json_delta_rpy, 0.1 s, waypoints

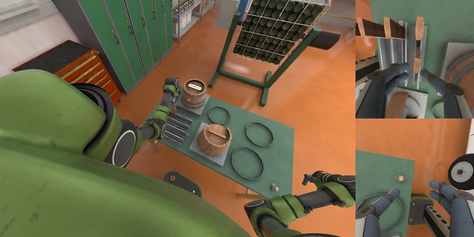R 428 -574 265, -23 -26 -94, -93 -24 30, 59, tips 0 -39 145, 12 37 146, -12 37 146. L 620 367 208, -21 -2 -98, 98 -1 -21, 23, tips 0 21 145, 12 -20 146, -12 -19 146. Base. Camera 93 34 1003, 44 25 -86, 50 -87 0

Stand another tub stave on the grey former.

{"right": {"position": {"x": -0.8, "y": -1.0, "z": -0.2}, "rotation": {"roll": 0.2, "pitch": 0.2, "yaw": 0.0}, "thumb": {"thumb_x": 0.0, "thumb_y": 0.1, "thumb_z": -0.2}, "index": {"index_x": 0.0, "index_y": 0.3, "index_z": 0.0}, "middle": {"middle_x": 0.0, "middle_y": 0.3, "middle_z": 0.0}}, "left": {"position": {"x": -0.2, "y": 8.5, "z": -22.9}, "rotation": {"roll": 0.7, "pitch": -0.2, "yaw": 2.0}, "thumb": {"thumb_x": 0.0, "thumb_y": 0.1, "thumb_z": 0.0}, "index": {"index_x": 0.0, "index_y": 0.2, "index_z": -0.1}, "middle": {"middle_x": 0.0, "middle_y": -0.1, "middle_z": -0.1}}, "base": {"forward": 0.1, "left": 0.1, "turn_left": 0.0}}
